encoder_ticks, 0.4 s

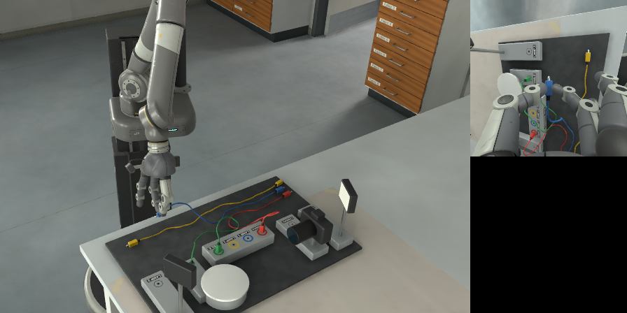R joints -54 20 -58 133 -130 -23 -49, 536 -3 193, 36 -4 -93, -90 -28 -33, 6, tips 0 -15 174, 30 95 176, 0 15 177, -30 95 176. Torso joints 890. Base. Camera 1839 -154 1285, -79 23 -57, 25 97 4
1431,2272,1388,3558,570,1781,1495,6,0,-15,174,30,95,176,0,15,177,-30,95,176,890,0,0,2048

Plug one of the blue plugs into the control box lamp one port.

1584,2222,1544,3570,805,1734,1397,0,0,20,154,30,95,176,0,-36,141,-30,96,176,890,0,0,2048
